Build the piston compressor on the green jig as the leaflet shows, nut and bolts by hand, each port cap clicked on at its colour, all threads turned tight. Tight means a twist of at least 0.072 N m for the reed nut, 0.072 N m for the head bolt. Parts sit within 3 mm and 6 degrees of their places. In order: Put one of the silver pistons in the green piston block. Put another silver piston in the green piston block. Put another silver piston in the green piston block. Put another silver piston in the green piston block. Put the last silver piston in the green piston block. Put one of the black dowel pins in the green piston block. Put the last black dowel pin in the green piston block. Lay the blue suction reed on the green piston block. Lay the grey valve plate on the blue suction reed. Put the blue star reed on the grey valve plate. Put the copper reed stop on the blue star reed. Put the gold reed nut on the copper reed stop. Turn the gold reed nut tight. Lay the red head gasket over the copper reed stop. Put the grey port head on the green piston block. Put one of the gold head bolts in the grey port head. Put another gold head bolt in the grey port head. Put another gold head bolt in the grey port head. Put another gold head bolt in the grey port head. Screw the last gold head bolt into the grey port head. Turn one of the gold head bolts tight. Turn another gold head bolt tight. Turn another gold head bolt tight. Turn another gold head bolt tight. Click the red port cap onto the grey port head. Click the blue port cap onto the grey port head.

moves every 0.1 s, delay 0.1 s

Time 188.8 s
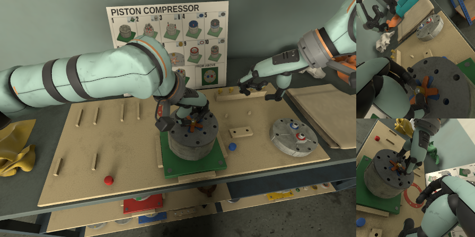C552 R545560318500600500405500533018t514518590i514561591m505537563e621523263 L509575313500600499407500464003t516472591i515451592m506463554e416546296 E499537

L500499497500517500500
Lt500487492i503515490
Lt499495498i501505497m500501501
Lt499500500i500499500
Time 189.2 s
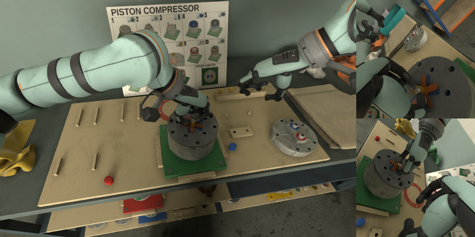C552 R545560318500600500405500533018t514518590i514561591m505537563e621523263 L510575313500600500402500478003t517472591i515451592m506462553e417548296 E499537

Lt500501500
Lt500502500i500498500
Lt500503500i500498500
Lt499506501i499494500m500500502
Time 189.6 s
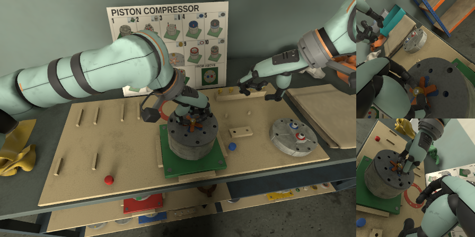C552 R545560318500600500405500533018t514518590i514561591m505537563e621523264 L510575313500600499402500478006t516474591i515449592m506463554e417548297 E499537

Lt499504500i499493499m500500505
Lt498501499
Lt499499499i500499499m500500505
Li500501500m499500504
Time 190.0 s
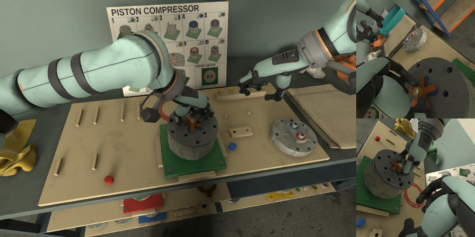C552 R545560318500600500405500533018t514518590i514561591m505537563e621523264 L510576313500600499402500478012t515477590i514442591m506463559e417548297 E499537

hold
hold
L499499499501482500500m500500501
L499499499501466500500t500498500i501503500e498487500
